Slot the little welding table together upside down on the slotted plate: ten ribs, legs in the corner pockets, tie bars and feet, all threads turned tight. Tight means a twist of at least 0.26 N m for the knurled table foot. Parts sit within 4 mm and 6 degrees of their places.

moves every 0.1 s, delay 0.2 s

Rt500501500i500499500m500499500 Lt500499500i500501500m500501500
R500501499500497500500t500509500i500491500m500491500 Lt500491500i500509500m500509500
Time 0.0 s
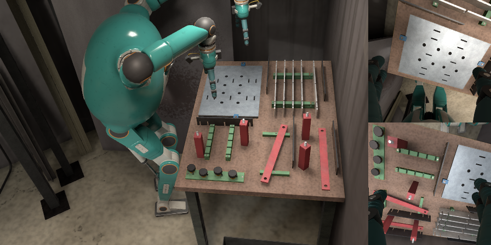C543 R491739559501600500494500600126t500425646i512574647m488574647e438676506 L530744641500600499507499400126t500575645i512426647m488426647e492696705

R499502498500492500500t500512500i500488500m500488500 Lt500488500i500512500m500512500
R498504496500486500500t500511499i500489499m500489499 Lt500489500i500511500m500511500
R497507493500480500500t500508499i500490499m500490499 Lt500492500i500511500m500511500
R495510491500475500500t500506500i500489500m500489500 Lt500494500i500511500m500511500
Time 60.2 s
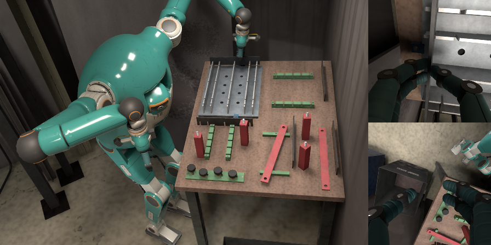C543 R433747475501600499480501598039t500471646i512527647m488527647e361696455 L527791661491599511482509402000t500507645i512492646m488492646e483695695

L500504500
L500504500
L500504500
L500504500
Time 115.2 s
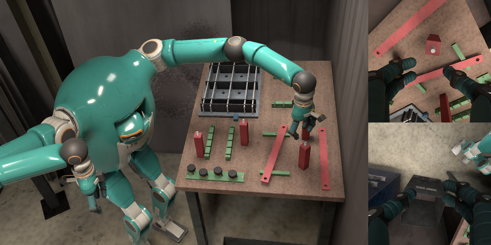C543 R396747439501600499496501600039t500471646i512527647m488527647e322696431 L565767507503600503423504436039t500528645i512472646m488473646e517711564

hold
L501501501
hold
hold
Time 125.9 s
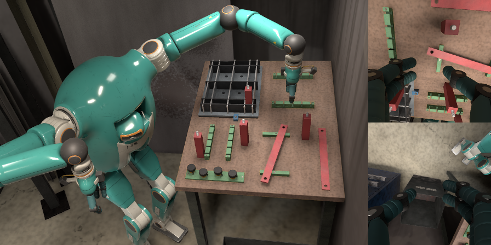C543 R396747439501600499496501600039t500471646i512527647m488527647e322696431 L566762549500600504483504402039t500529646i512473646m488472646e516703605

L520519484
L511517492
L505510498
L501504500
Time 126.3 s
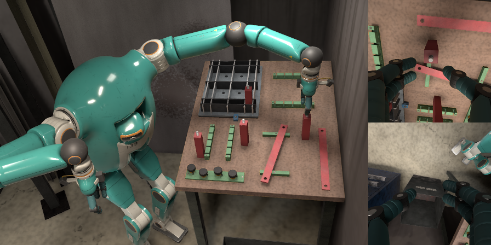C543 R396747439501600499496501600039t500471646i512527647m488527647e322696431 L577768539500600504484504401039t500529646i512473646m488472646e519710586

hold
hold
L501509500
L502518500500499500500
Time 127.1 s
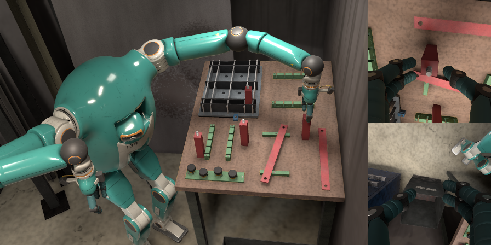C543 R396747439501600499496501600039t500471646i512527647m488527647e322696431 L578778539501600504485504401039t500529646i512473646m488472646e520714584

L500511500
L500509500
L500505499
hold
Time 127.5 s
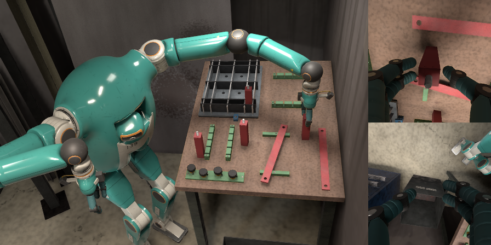C543 R396747439501600499496501600039t500471646i512527647m488527647e322696431 L578784539501600504485504401039t500529646i512473646m488472646e520717584

hold
Lt500495500i500504500m500505500
hold
Lt500495500
Lt500495500i500504500m500504500
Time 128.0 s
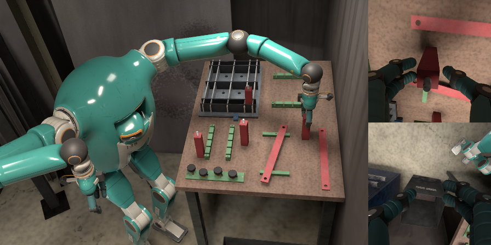C543 R396747439501600499496501600039t500471646i512527647m488527647e322696431 L578785539501600504485504401037t500527646i512473646m488473646e520718584

Lt500495500i500504500m500504500
Lt500495500m500505500
Lt500499499i500499500m500501500
Lt500487495i500509498m500510497
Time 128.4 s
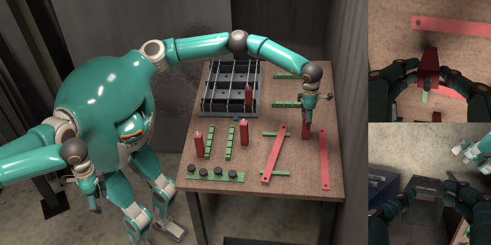C543 R396747439501600499496501600039t500471646i512527647m488527647e322696431 L578784539501600504485504401027t500522646i512477646m488478646e520718584

Lt500474487i500519493m500520492
Lt500467482i500526489m500526488
L500498500
L500494500m500527489
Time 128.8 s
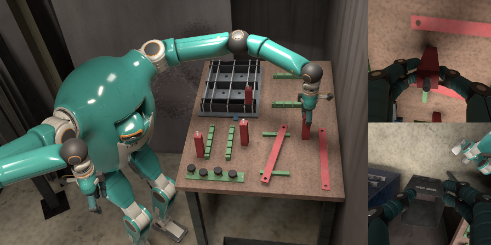C543 R396747439501600499496501600039t500471646i512527647m488527647e322696431 L578785539501600504485504401023t500519645i512479646m488479646e520718584

L500487500i500526489
L500481500
L500482500
hold
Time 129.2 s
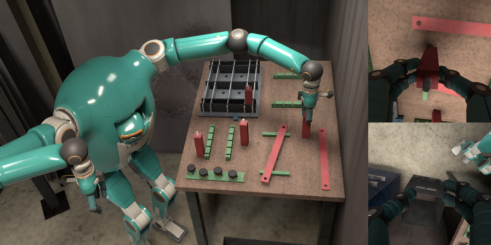C543 R397747439501600499496501600039t500471646i512527647m488527647e322696431 L578782539501600504485504401022t500518644i512479646m488480646e520717584

hold
hold
L499499500
L499498500
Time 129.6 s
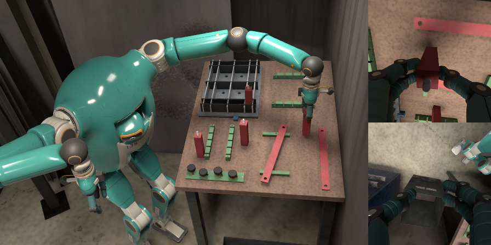C543 R396747439501600499496501600039t500471646i512527647m488527647e322696431 L578778539501600504485504401022t500518645i512479646m488480646e520715584

L500492500
L500486500
L500483500
L500485500
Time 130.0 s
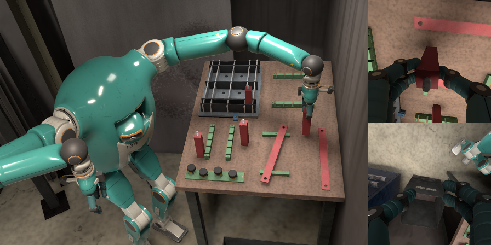C543 R396747439501600499496501600039t500471646i512527647m488527647e322696431 L578776539501600504485504401022t500518645i512479646m488480646e520714584

L500491500
hold
hold
B500500501
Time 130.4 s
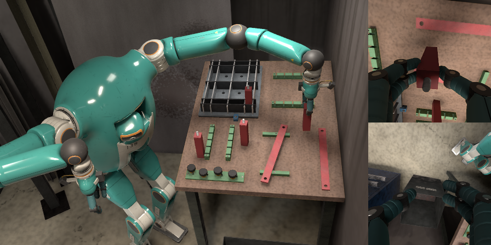C543 R396747439501600499496501600039t500471646i512527647m488527647e322696431 L578771539501600504485504401022t500518645i512479646m488480646e520712584

B501498508
B502495521
B503492536
B504489549
B505486559
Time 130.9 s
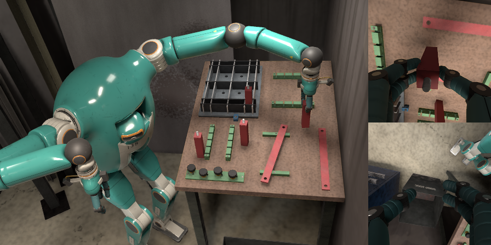C543 R401747438501600499492501600039t500471646i512527647m488527647e325696428 L578771545501600504489504401022t500518645i512479646m488480646e518712586

B506484567
B507483571
B507483571
B506484568
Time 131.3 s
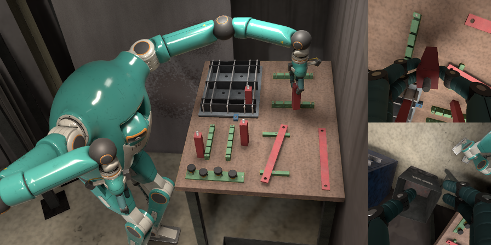C543 R419747436501600499473501596039t500471646i512527647m488527647e345696413 L574771574500600504508504400022t500518645i512479646m488480646e509712603

B505486562
B505488553
B504491540
B502494527
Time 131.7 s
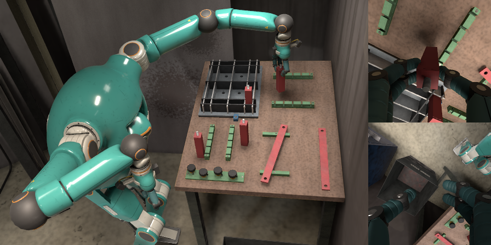C543 R439747437501600500455501589039t500471646i512527647m488527647e373696400 L563771604499600504528504404022t500518645i512479646m488480646e493712619

B501497513
hold
hold
hold
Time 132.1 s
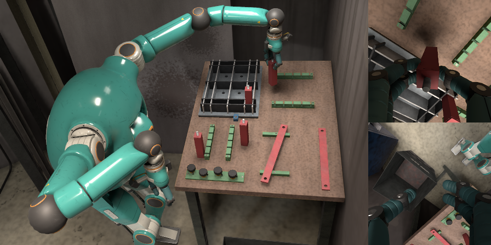C543 R447747439501600500449501586039t500471646i512527647m488527647e385696396 L558771613499600503534504406022t500518645i512479646m488480646e485712625

hold
hold
L497495505500502500500
L495490511500505500500
L490488522500509500500t500469484m500527488
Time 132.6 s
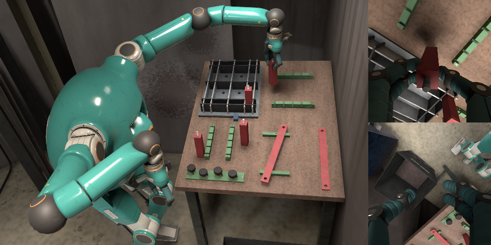C543 R446747439501600500449501586039t500471646i512527647m488527647e385696396 L559771613499600504534504406022t500518645i512479646m488480646e486712625

L485489531500513500500
L481489539500516501500
L480489543500517501500
L480491544500517500500
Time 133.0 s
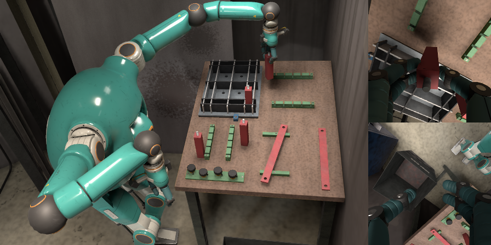C543 R446747439501600500449501586039t500471646i512527647m488527647e385696396 L555767622500600504522504403022t500518645i512479646m488480646e481709632

L480493542500518500500
L481497538501516501500
L484502534501514501500
L489507523500510500500
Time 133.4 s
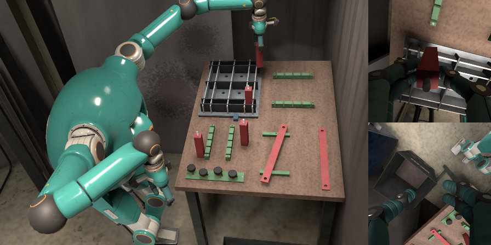C543 R446747439501600500449501586039t500471646i512527647m488527647e385697396 L547764641501600504495504400022t500518645i512479646m488480646e472707643

L494510512500505500500
L498507505
hold
hold
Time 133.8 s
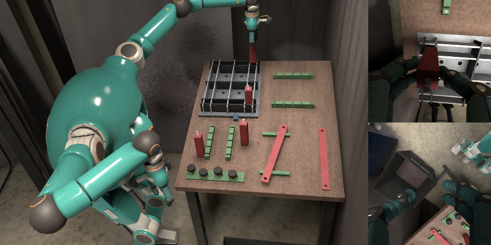C543 R446747439501600500449501586039t500471646i512527647m488527647e385697396 L542767652501600505480505402022t500518645i512479646m488480646e467708648

hold
L500500500
L501502500500501499500
L502504501
L501504501
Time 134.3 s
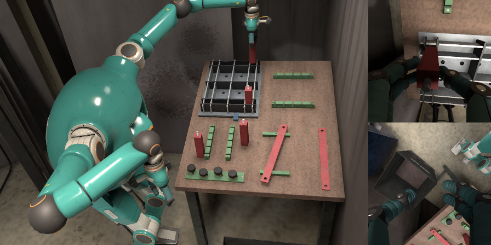C543 R446747439501600500449501586039t500471646i512527647m488527647e385696396 L542768653501600505480505402022t500518645i512479646m488480646e467708648

L500504501
L500505500
L500505500
L500505500
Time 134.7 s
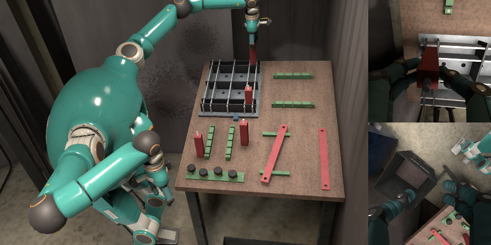C543 R446747439501600500449501586039t500471646i512527647m488527647e385696396 L542770653502600505480505402022t500518645i512479646m488480646e467709648

L500505500
L500505499
L500504499
L500504500
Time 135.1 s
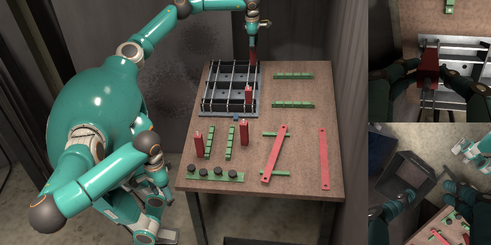C543 R446747439501600500449501586039t500471646i512527647m488527647e385696396 L542772653502600505480505402022t500518645i512479646m488480646e467710648

L499505500
L499505500
L500505500
L500505500
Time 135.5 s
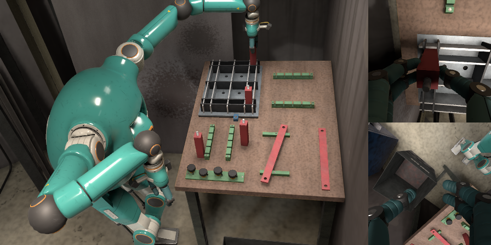C543 R446747439501600500449501586039t500471646i512527647m488527647e385696396 L542775653502600505479505402022t500518645i512479646m488480646e467710648

L500505500
L500504500
L500504500t500470484i500526488m500527487
L500505500
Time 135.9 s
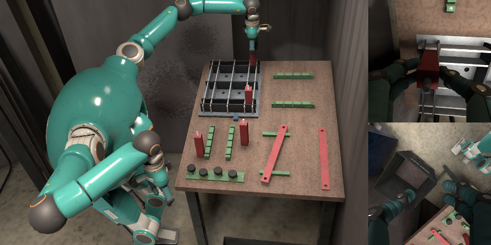C543 R446747439501600500449501586039t500471646i512527647m488527647e385696396 L542778653502600505480505402022t500518645i512479646m488480646e467711648

L500505500
L500504500
L500504499
L499505499
